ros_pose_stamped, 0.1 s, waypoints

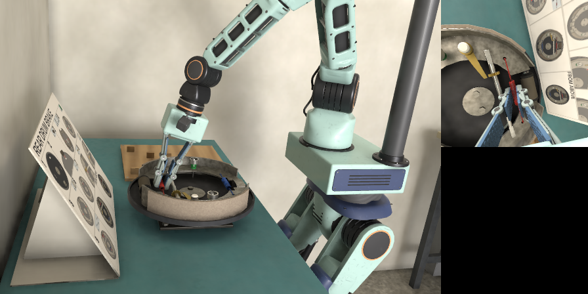R 480 41 82, 28 0 -96, 96 0 28, 11. Base. Camera 631 1041 514, -26 -91 -32, -96 25 9
pose: {position: {x: 0.4803, y: 0.0409, z: 0.0821}, orientation: {x: 0.699, y: 0.701, z: 0.102, w: 0.101}}
gripper: {position: 0.0111}
base: {forward: 0.0000, left: 0.0000, turn_left: 0.000}

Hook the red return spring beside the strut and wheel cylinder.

pose: {position: {x: 0.4800, y: 0.0409, z: 0.0818}, orientation: {x: 0.698, y: 0.701, z: 0.102, w: 0.100}}
gripper: {position: 0.0000}
base: {forward: 0.0000, left: 0.0002, turn_left: 0.000}
